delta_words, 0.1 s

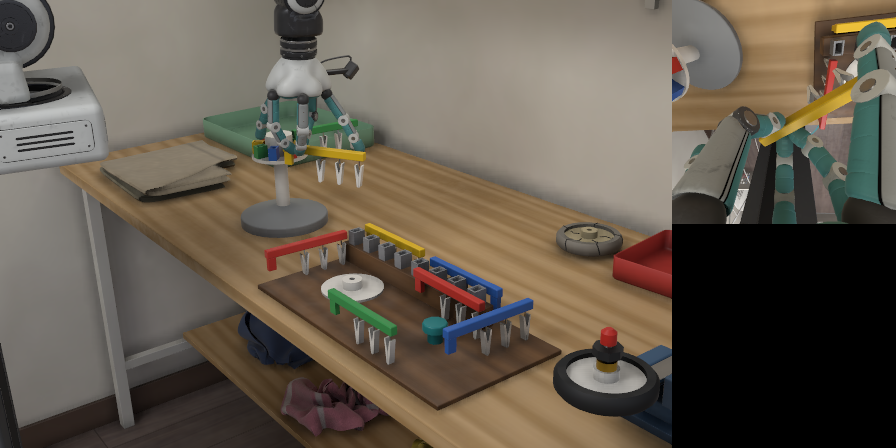R -82 402 1398, -6 100 2, -43 -1 -90, 8, tips 0 -12 146, 97 -31 142, 7 10 146, -7 10 145, -90 -29 145. Base. Camera 1387, -2 36 93, 100 5 0

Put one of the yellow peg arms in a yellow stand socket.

R left 2 up 11 away 67 ccw 7 close 8t500523484i500500500m491481486r508483488l500500500 B500500500
